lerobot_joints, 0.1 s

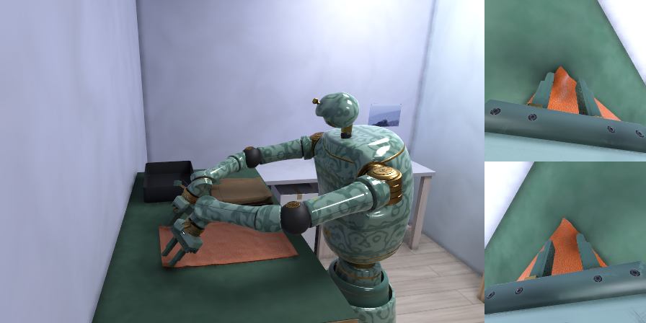R joints 93 14 -88 56 -145 67 -111, 770 -116 33, 61 1 -79, -45 -82 -36, 37. L joints 93 16 -88 57 -145 67 -112, 769 127 31, 61 -1 -79, 45 -82 35, 37. Torso joints 213. Base. Camera 722 1132 677, -18 -94 -30, -98 18 1
{"right_j1.pos": 93.5, "right_j2.pos": 14.0, "right_j3.pos": -88.1, "right_j4.pos": 56.1, "right_j5.pos": -145.2, "right_j6.pos": 67.2, "right_j7.pos": -111.2, "right_grip.pos": 34, "left_j1.pos": 93.1, "left_j2.pos": 15.7, "left_j3.pos": -87.8, "left_j4.pos": 57.2, "left_j5.pos": -145.2, "left_j6.pos": 66.8, "left_j7.pos": -111.6, "left_grip.pos": 33, "t1.pos": 213.0, "forward.pos": 0.0, "left.pos": 0.0, "turn_left.pos": 0.0}

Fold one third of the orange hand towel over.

{"right_j1.pos": 94.9, "right_j2.pos": 14.5, "right_j3.pos": -88.3, "right_j4.pos": 57.4, "right_j5.pos": -143.9, "right_j6.pos": 69.7, "right_j7.pos": -112.5, "right_grip.pos": 37, "left_j1.pos": 94.6, "left_j2.pos": 16.4, "left_j3.pos": -88.1, "left_j4.pos": 58.9, "left_j5.pos": -144.1, "left_j6.pos": 69.4, "left_j7.pos": -112.7, "left_grip.pos": 37, "t1.pos": 213.1, "forward.pos": 0.0, "left.pos": -0.1, "turn_left.pos": 0.0}
